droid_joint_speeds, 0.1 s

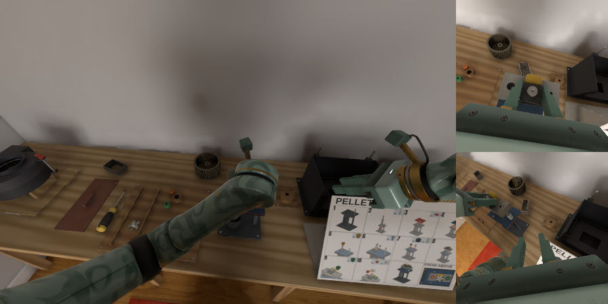R joints 57 80 -57 133 94 -60 -155, 414 -245 348, 46 45 -76, 70 -71 0, 27. L joints 36 -3 -53 112 42 -137 -78, 456 -19 294, 67 -1 -74, -1 -100 1, 38. Torso joints 421. Base. Camera 124 9 698, 73 8 -67, 11 -99 0

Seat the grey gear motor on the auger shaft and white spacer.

[0.00, -0.01, 0.00, -0.01, 0.00, -0.01, 0.01, 0.75, 0.00, 0.01, 0.00, 0.00, 0.00, 0.01, 0.00, 0.75, 0.000, 0.000, 0.000, 0.00]
